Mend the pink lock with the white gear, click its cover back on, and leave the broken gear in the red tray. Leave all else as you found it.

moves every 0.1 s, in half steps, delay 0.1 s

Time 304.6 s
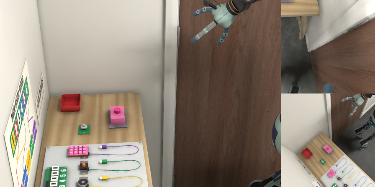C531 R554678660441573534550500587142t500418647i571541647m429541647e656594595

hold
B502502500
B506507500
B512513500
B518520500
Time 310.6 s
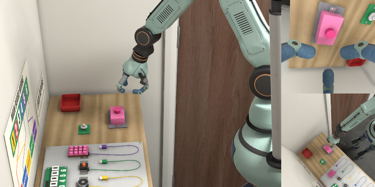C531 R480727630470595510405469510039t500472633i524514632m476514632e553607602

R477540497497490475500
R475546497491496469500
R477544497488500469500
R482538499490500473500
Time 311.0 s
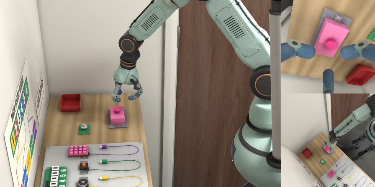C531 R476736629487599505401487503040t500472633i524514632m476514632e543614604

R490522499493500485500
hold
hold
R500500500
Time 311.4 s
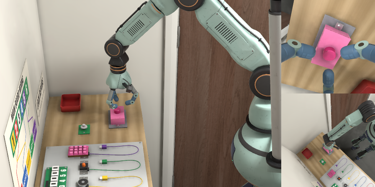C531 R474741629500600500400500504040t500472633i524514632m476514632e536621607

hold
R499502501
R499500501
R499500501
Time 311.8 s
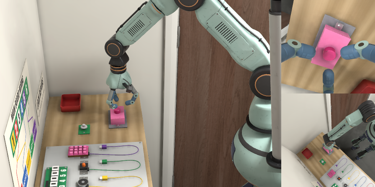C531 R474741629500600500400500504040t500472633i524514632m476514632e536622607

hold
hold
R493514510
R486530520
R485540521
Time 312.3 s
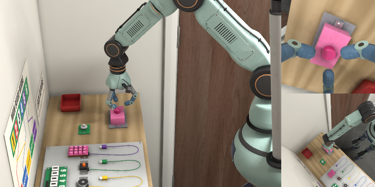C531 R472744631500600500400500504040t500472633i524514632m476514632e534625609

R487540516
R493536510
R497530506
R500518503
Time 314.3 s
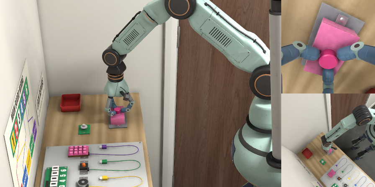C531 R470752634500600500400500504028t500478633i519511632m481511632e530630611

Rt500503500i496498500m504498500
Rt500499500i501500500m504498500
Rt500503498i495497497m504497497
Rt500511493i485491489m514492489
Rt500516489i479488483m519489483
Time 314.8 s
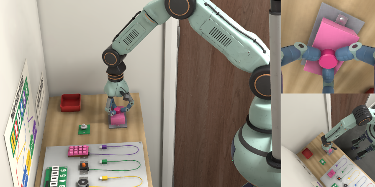C531 R470753634500600500400500504021t500481632i517510632m485509632e530630611

Rt500514491i480489484m518489485
R500496500i481489485
R500494500
R500488500t500514490i480488483m519489484
R500484500t500516488i477487480m522488481
R500488500t500513491i481489485m518490486
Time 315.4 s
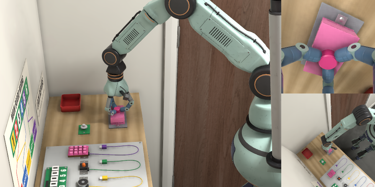C531 R470751634499600500400499504020t500481632i516509632m485509631e530630611

R500488500
R500480500
R500474500
R483474506
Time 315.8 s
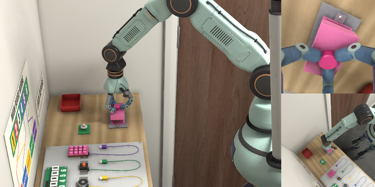C531 R470747634499600500400499504020t500481632i516509632m485509631e532627610

R452480515
R424490524
R411506528501500499500
R415524526t500514490i480488483m519489484
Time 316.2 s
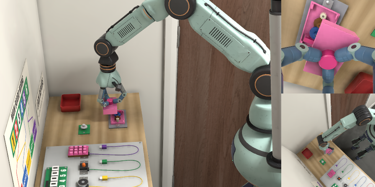C531 R459744637500600500400500504020t500481632i516509632m485509631e526637612

R432542521500500500500t500516489i477487481m522488481
R459546513t500518487i475485477m524486478
R483540506t500519486i474485476m525486477
R496528501t500518487i476486478m523487479
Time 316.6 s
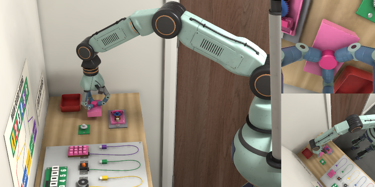C531 R446752641501600500400501504020t500482632i516509632m485509631e519651615

R500518500t500514490i480488483m520489484
R500510500t500513491i481488485m519490485
hold
hold
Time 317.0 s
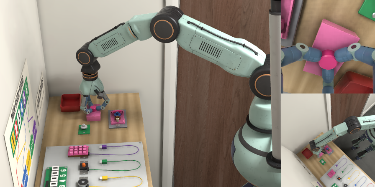C531 R446756641500600500400500504020t500481632i516509632m485509631e518653615

hold
Rt500510493i485491489m514492489
Rt500504498i494497497m505497497
Rt500499500i501500500m499500500
Rt500497500i503502500m497502500
Rt500495500i504502500m496502500
Rm497502500
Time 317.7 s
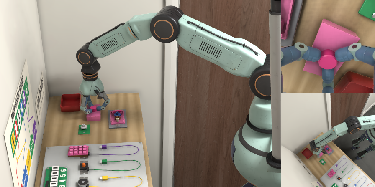C531 R446755641500600500400500504025t500479632i518510632m483510632e518652615

Rm497502500
hold
R500498500i501501500m498501500
R500480500m499501501
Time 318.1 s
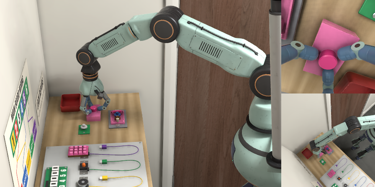C531 R446755641500600500400500504031t500476632i520512632m480512632e518652615

R506464497
R532462490
R562470479
R582482474
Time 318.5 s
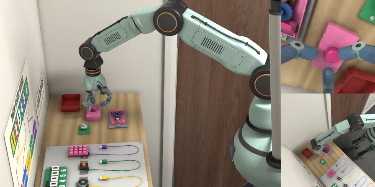C531 R451749640500600500400500504033t500476632i521512632m479512633e521646614

R590494471
R576500476
R555502484
R530502493
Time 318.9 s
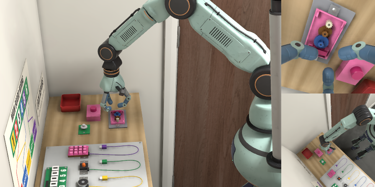C531 R469748634500600500400500504033t500476632i521512632m479512633e531628610

R508500497
R500500500
hold
R500502500t500505501i496498501m504497500
R500512503
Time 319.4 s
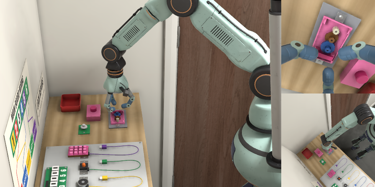C531 R470748634500600500400500504033t500476632i521512632m479512633e531628610

R497524506t500505500i496497500m504497500
R497526506t500500499i499499499m502499499
R500524503t500502498i496497497m505498497
R500520500t500500499i498499499m502499499
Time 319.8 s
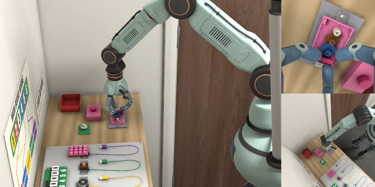C531 R470752635501600500400501504023t500481632i517510633m483510633e530631611

R500514500t500503499i495497498m505497498
R500508500t500505498i492496496m507496496
Rt500500501i499500500m500500501
Rt500499502i503502503m497502503
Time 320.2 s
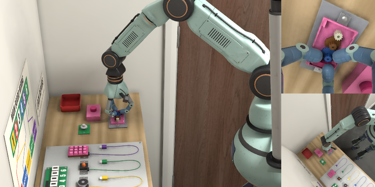C531 R470755635500600500400500504011t500484630i511507629m489506629e528632612

hold
Rt500504501i498499502m502499502
Rt500505500
Rt500505500i496497500m504497500
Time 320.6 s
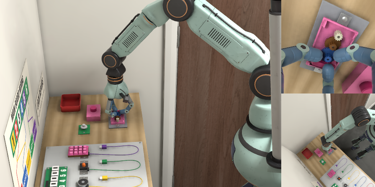C531 R470755635500600500400500504015t500484633i513508633m487508633e528632612

Rt500505500i496497500m504497500
Rt500504500i496497500m504497500
Rt500504500i496497500m504498500
Rt500500499i499499499m501500499
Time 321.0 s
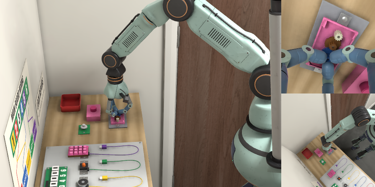C531 R470755635500600500400500504005t500489633i509506633m491505633e528632612

Rt500503497i495497496m504498496
Rt500505495i492495492m508496493
Rt500507495i490494492m510495492
R500500500t500505498i493496495m506496496
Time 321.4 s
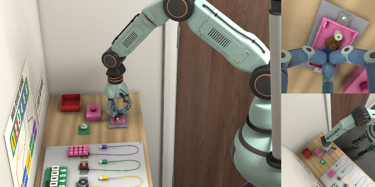C531 R470755635500600500400500504003t500490632i508505632m492505632e528632612

R500498500t500505497m507496495
R500494500i492496494m507495495
R500490500t500506496i491495493m508495494
R500484500
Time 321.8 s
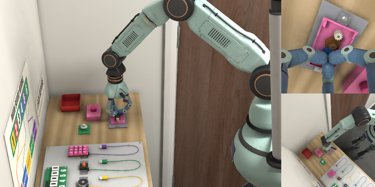C531 R470754635500600500400500504003t500490632i508505632m492504632e529632612

R500480500
R500480494
R502484466
R504488436
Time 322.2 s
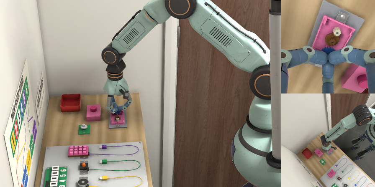C531 R470751634500600500400500504003t500490632i508505632m492504632e530630611

R505496412
R506508408
R505526421
R504540442
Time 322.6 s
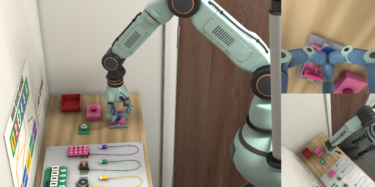C531 R471751615500600501400500504003t500490632i508505632m492504632e530626601

R502540469
R501530490
R500520500
R499510501
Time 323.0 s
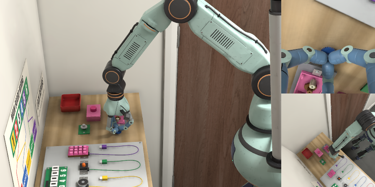C531 R472758609501600500400501504003t500490632i508505632m492504632e527629600

R500506500
hold
hold
Rt500505497i493496495m506496495
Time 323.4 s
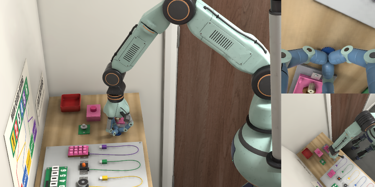C531 R472759609500600500400500504003t500490632i508505632m492504632e527630600

Rt500502499i497499498m502498498
Rt500499500i501501500m499501500
Rt500496500i503502500m497502500
Rt500494500i505503500m495503500
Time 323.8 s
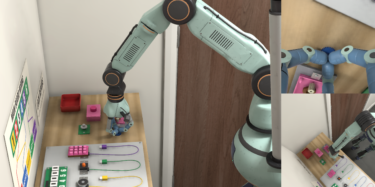C531 R472759609500600500400500504005t500489632i509505632m491505632e527630600

Rt500494500i506503500m494503500
hold
Rm497502501
Rm499501501
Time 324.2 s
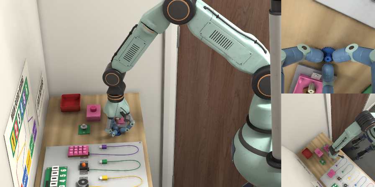C531 R472759609500600500400500504017t500483632i515508632m486508632e527630600

R500496500t500500501
R500488500
R500478500
R500468503
R497456523
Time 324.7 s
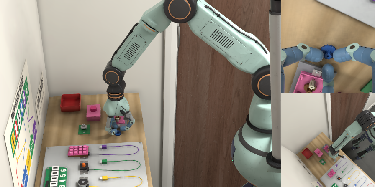C531 R472757609500600500400500504018t500483633i515508632m485508633e528628600

R495450545
R492460568
R494476581
R495488571
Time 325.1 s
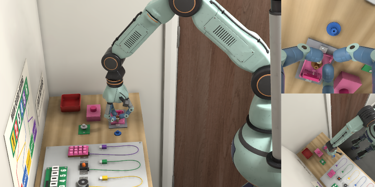C531 R471747621500600500400500504018t500483633i515508632m485508633e532625605

R496494552
R496498527
hold
R500500500
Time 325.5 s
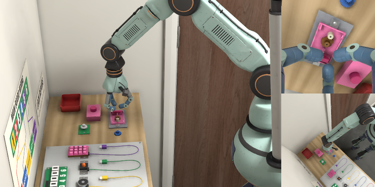C531 R470745630500600500400500504018t500483633i515508632m485508633e532626608

hold
Rt500499500i500500501
Rt500492506i507504507m493504506
Rt500473514i524514515m476514515
Rt500454516i540524516m459523516
